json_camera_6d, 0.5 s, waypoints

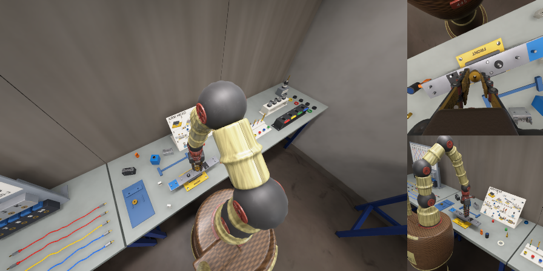R -43 218 914, 0 63 78, -97 18 -15, 28. Base. Camera 1820, 0 -62 -78
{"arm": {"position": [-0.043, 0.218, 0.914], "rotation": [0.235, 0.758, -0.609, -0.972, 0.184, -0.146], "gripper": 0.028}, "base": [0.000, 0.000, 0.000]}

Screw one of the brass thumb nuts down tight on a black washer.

{"arm": {"position": [-0.042, 0.217, 0.914], "rotation": [0.219, 0.761, -0.611, -0.976, 0.172, -0.135], "gripper": 0.022}, "base": [0.000, 0.000, 0.000]}
